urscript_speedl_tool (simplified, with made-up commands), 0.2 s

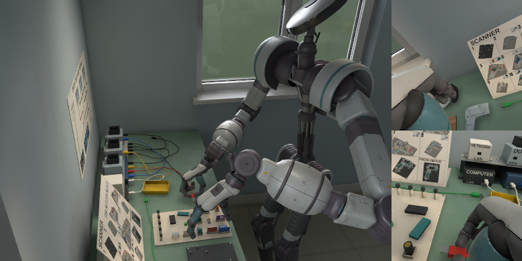R -8 1160 1412, 3 91 -41, -100 4 1, 2, tips 24 41 132, 27 73 135, 9 55 79. L 54 859 911, 0 100 0, 89 0 46, 119, tips 21 14 152, 30 -130 154, 6 -130 154. Base. Camera 1911, 0 49 87, 100 -1 0

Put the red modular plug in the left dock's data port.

right: speedl(in_tool([0.016, 0.014, -0.054, -0.07, 0.01, 0.16]), a=5)
right: rq_move(255)
right: set_thumb([0.000, 0.000, 0.000])
right: set_index([0.000, 0.000, 0.000])
right: set_middle([0.000, 0.000, 0.000])
left: speedl(in_tool([0.000, 0.000, 0.000, 0.00, 0.00, 0.00]), a=5)
left: rq_move(0)
left: set_thumb([0.000, 0.000, 0.000])
left: set_index([0.000, 0.000, 0.000])
left: set_middle([0.000, 0.000, 0.000])
set_base([0.000, 0.000, 0.00])
